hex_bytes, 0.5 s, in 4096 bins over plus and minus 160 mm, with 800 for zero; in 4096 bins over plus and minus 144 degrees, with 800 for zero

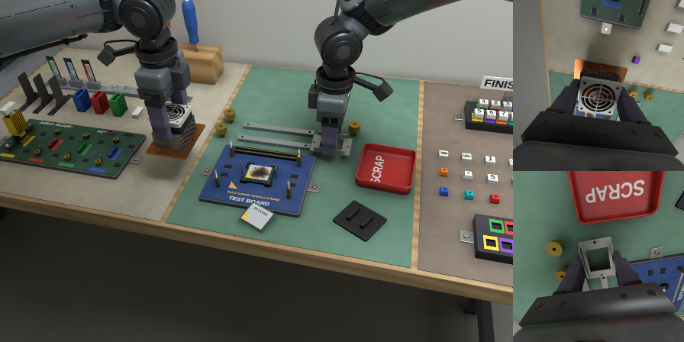R 116 578 719, 0 100 -1, -27 0 -96, 53. L -183 491 688, 0 100 0, 28 0 96, 68. Base. Camera 608, -4 67 74, 100 6 0

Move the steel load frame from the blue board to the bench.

80C7F88A980080080049C8008008008008008005D2800800800
